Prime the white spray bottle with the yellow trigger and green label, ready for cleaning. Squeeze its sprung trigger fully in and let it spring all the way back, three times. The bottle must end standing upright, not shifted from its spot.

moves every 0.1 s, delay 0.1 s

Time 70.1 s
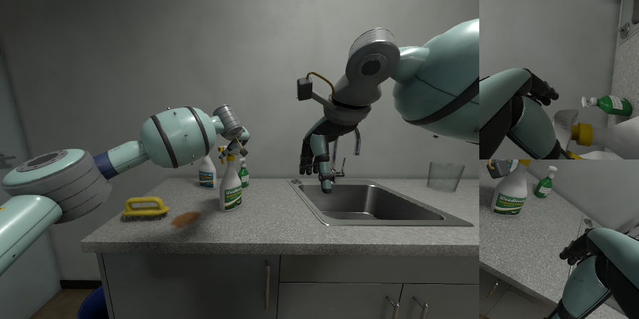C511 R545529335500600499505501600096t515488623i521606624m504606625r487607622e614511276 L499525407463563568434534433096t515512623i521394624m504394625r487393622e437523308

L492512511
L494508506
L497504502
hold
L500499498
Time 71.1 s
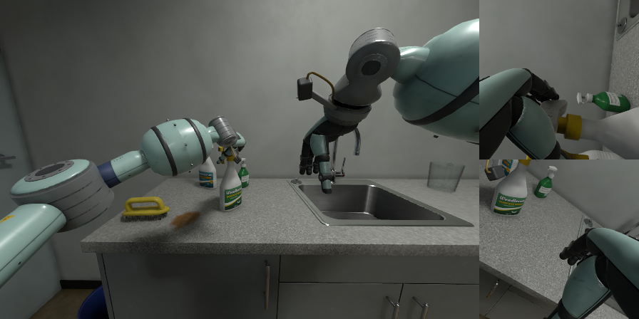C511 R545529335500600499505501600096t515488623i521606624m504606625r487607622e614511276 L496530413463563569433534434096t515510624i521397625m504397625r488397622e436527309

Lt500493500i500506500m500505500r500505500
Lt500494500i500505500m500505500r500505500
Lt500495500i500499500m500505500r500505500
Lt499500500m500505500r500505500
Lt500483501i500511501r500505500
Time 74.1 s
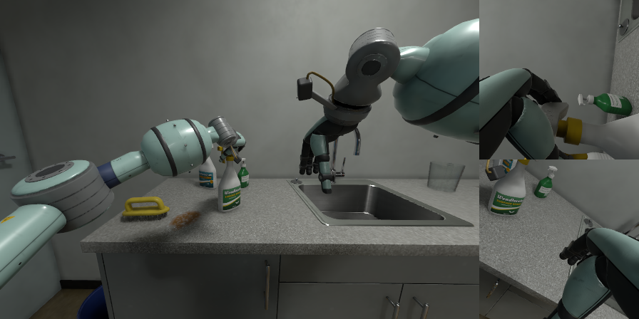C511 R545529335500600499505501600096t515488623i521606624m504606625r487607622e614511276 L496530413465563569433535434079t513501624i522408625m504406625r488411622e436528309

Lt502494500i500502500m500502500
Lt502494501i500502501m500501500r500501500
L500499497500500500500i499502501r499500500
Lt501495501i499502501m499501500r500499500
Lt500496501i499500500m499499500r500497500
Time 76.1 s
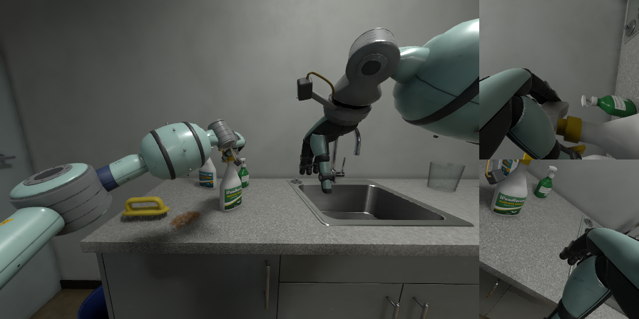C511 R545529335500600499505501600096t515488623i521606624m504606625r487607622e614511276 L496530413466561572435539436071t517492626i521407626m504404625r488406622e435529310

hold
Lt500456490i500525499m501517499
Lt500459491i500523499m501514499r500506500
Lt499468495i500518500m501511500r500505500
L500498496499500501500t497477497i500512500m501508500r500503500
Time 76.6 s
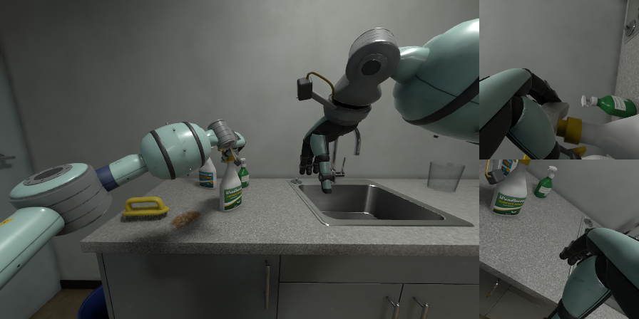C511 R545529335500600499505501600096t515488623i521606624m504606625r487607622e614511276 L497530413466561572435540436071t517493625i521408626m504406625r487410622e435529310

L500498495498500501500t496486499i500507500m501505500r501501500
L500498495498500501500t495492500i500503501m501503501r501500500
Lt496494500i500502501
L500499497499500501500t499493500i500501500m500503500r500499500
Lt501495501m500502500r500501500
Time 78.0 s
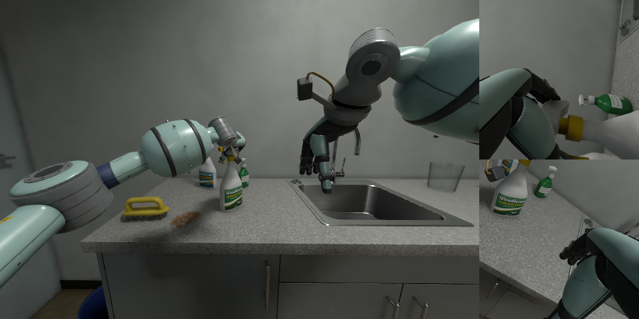C511 R545529335500600499505501600096t515488623i521606624m504606625r487607622e614511276 L496530412465562570434536434088t515504624i522401625m505400625r488405622e436528310

L500500498501500499500t500499500m499506501r500505500
L501500499502500498500m500506500r500505500
L501500499503500498500t501489502i500503501m500503501r500501500
L500500498502500498500t502469501i500513502m500507500r500499500e506504502
L500500498502500498500t504452496i499523501m500513500
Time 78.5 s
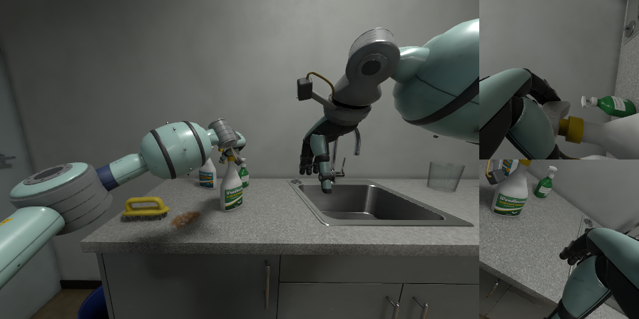C511 R545529335500600499505501600096t515488623i521606624m504606625r487607622e614511276 L497530413466561572435540435084t513503624i521405626m504403625r488409622e435529310

Lt505450493i499528500m500517499r500501500
Lt502456492i499529499m500518499
Lt500458491i500529498m500518498
hold
hold
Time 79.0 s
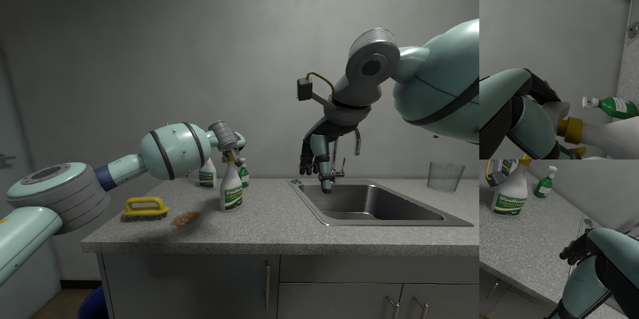C511 R545529335500600499505501600096t515488623i521606624m504606625r487607622e614511276 L497530413467561572435541436071t517494626i521408626m504406625r488409622e434529310

L499499497499500501500t500477499i500514501m500508500
L499498497498500502500t500499500i500499500m500499500
L499498496498500502500t500500501i500499500r500499500
L499499496497500502500t500498500i499500500m500499500r500498500
L500499497498500502500i499502500r500498500
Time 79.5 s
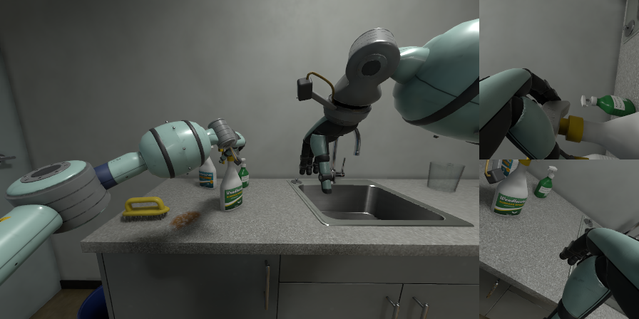C511 R545529335500600499505501600096t515488623i521606624m504606625r487607622e614511276 L496530412466562571434538435084t515503625i521404626m504403625r488409622e435528309

L500499497499500502500t502494501i500502501m500501500r500498500
L499499497499500501500t501498501i500499501m500497500r500495500
L499499497499500500500t500505500i500494500m500493500r500488500
L500500498t499510498i500493498m500491500r500491500
L501500499t499510497i500493497m500494500r500492500
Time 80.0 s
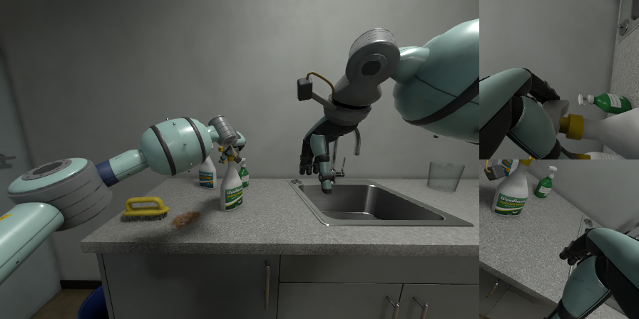C511 R545529335500600499505501600096t515488623i521606624m504606625r487607622e614511276 L496530412464563569434535434092t516504625i521398625m504397625r488399622e436527309

L502499499t499506498i500495498m500498500r500496500
L502497497i500498500m500501500
L503495494i500501501
L504492490
L508486482
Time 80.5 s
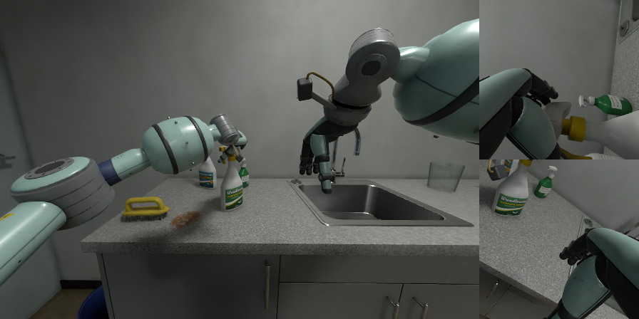C511 R545529335500600499505501600096t515488623i521606624m504606625r487607622e614511276 L498528411464563569434535434096t515512623i521393624m504394625r487393622e437526309

L512479475
L515473469
L516471467
L514475472e513486496
L511482479
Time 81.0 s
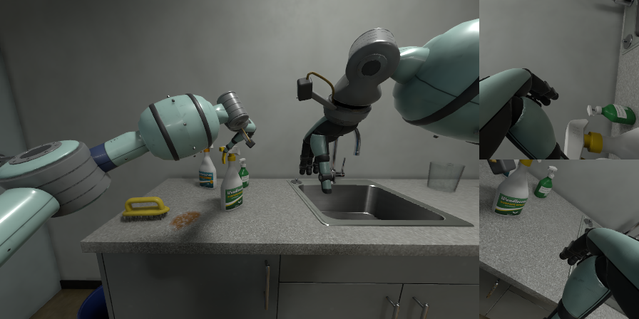C511 R545529335500600499505501600096t515488623i521606624m504606625r487607622e614511276 L505516398465563569433535434096t515512623i521394624m504394625r487393622e438520307

L505490488
hold
hold
L500499498
hold
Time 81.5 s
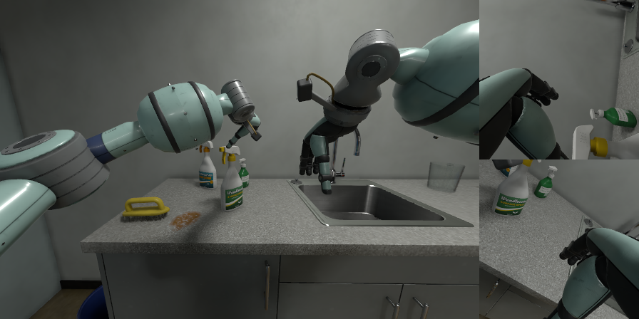C511 R545530335500600499505501600096t515488623i521606624m504606625r487607622e614511276 L507513394464563569434535434096t515512623i521394624m504394625r487393622e439516305

hold
hold
hold
hold
hold
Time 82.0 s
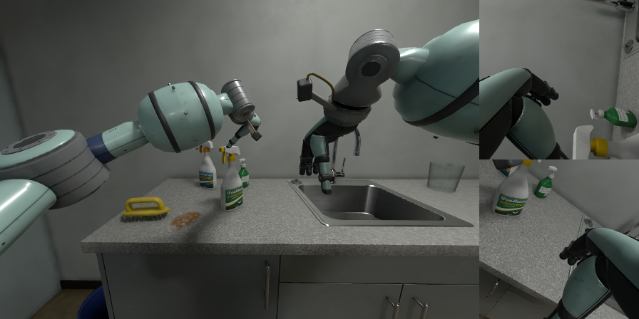C511 R545530335500600499505501600096t515488623i521606624m504606625r487607622e614511276 L507513394464563569434535434096t515512623i521394624m504394625r487393622e439516305

hold
hold
hold
hold
hold
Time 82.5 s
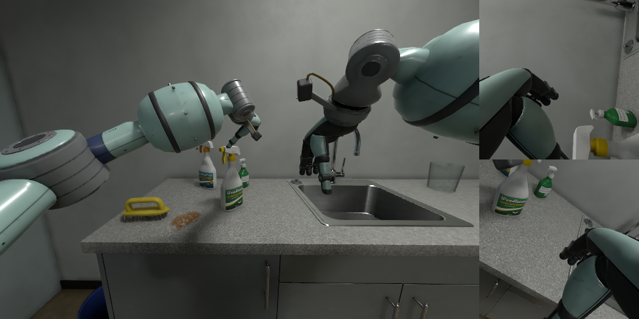C511 R545530335500600499505501600096t515488623i521606624m504606625r487607622e614511276 L507513394464563569434535434096t515512623i521394624m504394625r487393622e439516305

done
